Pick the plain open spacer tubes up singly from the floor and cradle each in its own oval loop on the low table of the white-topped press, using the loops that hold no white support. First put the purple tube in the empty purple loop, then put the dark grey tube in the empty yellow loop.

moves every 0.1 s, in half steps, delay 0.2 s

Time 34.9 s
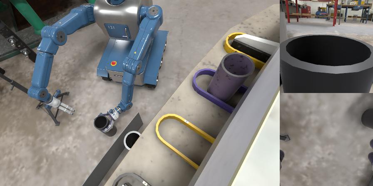C562 R339730347500600500595500468126t500425646i512574647m488574647e363641420 L394766327424502435435500576093t500559646i512449647m488449647e461693399

Lt500480500i500511500m500512500
Lt500470498i500521499m500521499
Lt500471498i500525498m500524498
L503496503t500472497i500528497m500527497
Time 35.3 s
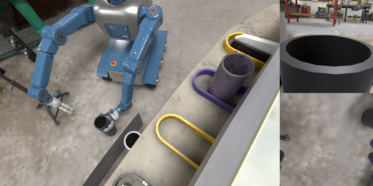C562 R339730347500600500595500468126t500425646i512574647m488574647e363641420 L393766327424502435435500576083t500551645i512451646m488451646e461693399

L500500500
L499508498i500526498
L499516498m500524498
L499528498
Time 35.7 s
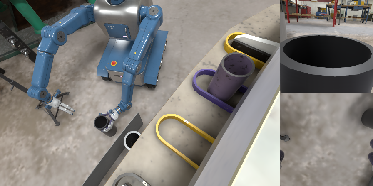C562 R339730347500600500595500468126t500425646i512574647m488574647e363641420 L393766327424501435435500576079t500550645i512454646m488454646e461695399

R501502504 L501538502t500472498i500521499m500520499
L504540505
L506528510501500502500
L508516512
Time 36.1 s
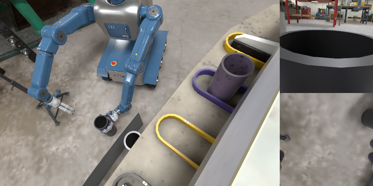C562 R339730347500600500595500468126t500425646i512574647m488574647e363641420 L391769325424500435435500576075t500549645i512457646m488458645e462702402

L508508512498502504500
L508502512497502505500
L510492512495500507500
L512480514495500510500
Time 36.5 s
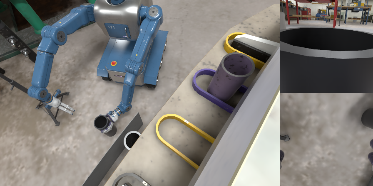C562 R339730347500600500595500468126t500425646i512574647m488574647e363641420 L391769325424499435435500576075t500549645i512457646m488458645e462702402

L510468512493502511500
L509458511491502511500
L506446508491500511500
L507438502494500508500
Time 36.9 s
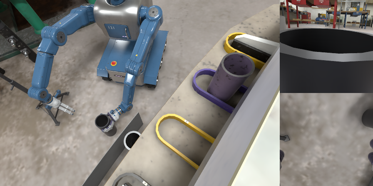C562 R339731346500600501595500468126t500425646i512574647m488574647e363641420 L394767328424492436435500576075t500549645i512457646m488458645e462701401

L505440503494500505500
L503440503495500504500
L501454502
hold
